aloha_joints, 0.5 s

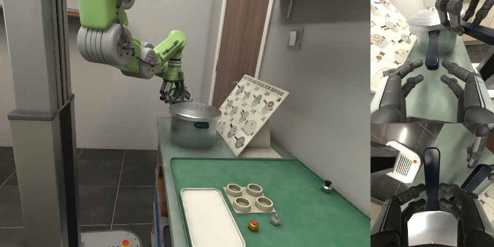R joints -59 6 53 50 122 142 152, 334 212 137, 3 -3 -100, 85 52 1, 26, tips 18 -21 145, 18 22 146, -18 23 146, -18 -23 146. L joints 50 0 62 12 115 -155 18, 409 321 94, 14 -88 -45, -98 -6 -19, 37, tips 18 26 147, 18 -27 146, -18 -27 146, -18 27 146. Torso joints 797. Base. Camera 163 -843 409, 21 92 -33, 98 -19 10
[0.865, 0.001, 1.087, 0.205, 2.005, -2.708, 0.319, 0.29, 0.018, 0.026, 0.147, 0.018, -0.027, 0.146, -0.018, -0.027, 0.146, -0.018, 0.027, 0.146, -1.038, 0.108, 0.934, 0.869, 2.137, 2.472, 2.651, 0.21, 0.018, -0.021, 0.145, 0.018, 0.022, 0.146, -0.018, 0.023, 0.146, -0.018, -0.023, 0.146, 0.797, 0.000, 0.000, 0.000]

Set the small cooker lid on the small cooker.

[0.866, 0.001, 1.087, 0.205, 2.005, -2.709, 0.319, 0.05, 0.018, -0.013, 0.127, 0.018, 0.025, 0.116, -0.018, 0.024, 0.117, -0.018, -0.024, 0.117, -1.041, 0.113, 0.933, 0.862, 2.130, 2.474, 2.651, 0.09, 0.018, 0.012, 0.127, 0.018, -0.025, 0.116, -0.018, -0.024, 0.116, -0.018, 0.024, 0.116, 0.797, 0.000, 0.000, 0.000]
